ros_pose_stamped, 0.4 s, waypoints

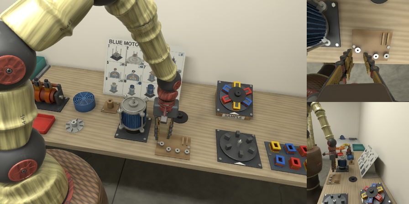R 498 -138 887, 0 0 -100, 43 -90 -1, 32. Base. Camera -72 -399 1614, 66 36 -66, 51 -86 4
pose: {position: {x: 0.4983, y: -0.1379, z: 0.8870}, orientation: {x: -0.976, y: -0.220, z: 0.002, w: 0.003}}
gripper: {position: 0.0321}
base: {forward: 0.0000, left: 0.0000, turn_left: 0.000}

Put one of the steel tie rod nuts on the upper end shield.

pose: {position: {x: 0.5003, y: -0.1362, z: 0.8340}, orientation: {x: -0.976, y: -0.220, z: -0.001, w: 0.000}}
base: {forward: -0.0001, left: 0.0002, turn_left: 0.000}
